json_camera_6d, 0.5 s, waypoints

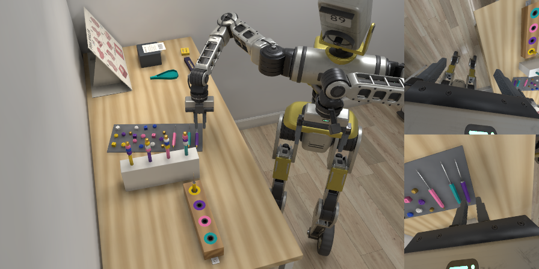R -8 -38 1532, 2 84 54, 100 -1 -3, 20. L 334 24 1082, 2 72 69, -96 -18 21, 110. Base. Camera 1113, -2 -72 -69
{"right": {"position": [-0.008, -0.038, 1.532], "rotation": [0.014, -0.537, 0.844, 1.000, -0.013, -0.025], "gripper": 0.020}, "left": {"position": [0.334, 0.024, 1.082], "rotation": [-0.278, 0.669, -0.690, -0.960, -0.178, 0.214], "gripper": 0.110}, "base": [0.000, 0.000, 0.000]}

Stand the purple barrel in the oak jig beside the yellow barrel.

{"right": {"position": [-0.024, -0.035, 1.568], "rotation": [0.012, -0.542, 0.840, 1.000, -0.013, -0.022], "gripper": 0.020}, "left": {"position": [0.333, 0.025, 1.082], "rotation": [-0.278, 0.669, -0.690, -0.960, -0.178, 0.214], "gripper": 0.110}, "base": [0.000, 0.000, 0.000]}
